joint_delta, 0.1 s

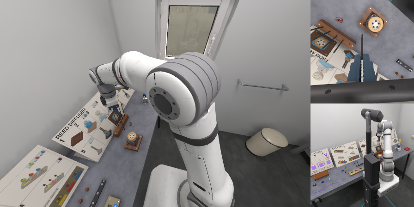R joints -61 22 91 0 67 110, 318 472 325, 0 0 -100, -75 -66 0, 4. Torso joints 512. Base. Camera 3 170 766, 68 17 -71, 24 -97 0

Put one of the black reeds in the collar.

R520437578503485479496
